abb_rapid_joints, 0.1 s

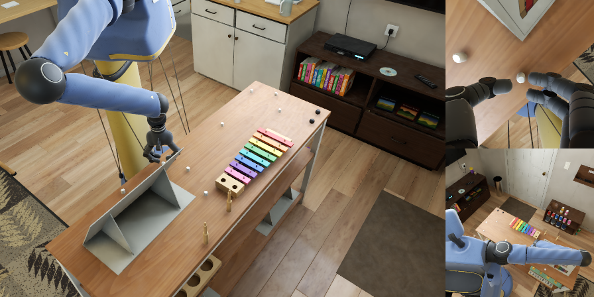R joints 74 90 -128 136 -47 -36 -69, 253 -477 35, 0 -1 -100, -98 -19 0, 22, tips 0 -23 158, 15 22 160, -15 22 160. Torso joints 862. Base. Camera 700 -1465 1131, -13 71 -70, 98 18 1
MoveAbsJ [74.5,89.9,-128.2,136.3,-47.3,-36.5,-68.9], vmax, fine, tool0;
g_MoveTo 22.3;
Set_thumb [0.0,-23.1,158.3];
Set_index [15.2,21.7,160.2];
Set_middle [-15.2,21.7,160.2];
Set_torso [862.2];
Set_base [0.0,0.0,0.0];

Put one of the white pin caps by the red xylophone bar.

MoveAbsJ [72.3,88.0,-129.3,134.2,-43.1,-37.1,-70.6], vmax, fine, tool0;
g_MoveTo 22.0;
Set_thumb [0.0,-23.2,158.2];
Set_index [15.2,21.8,160.1];
Set_middle [-15.2,21.7,160.1];
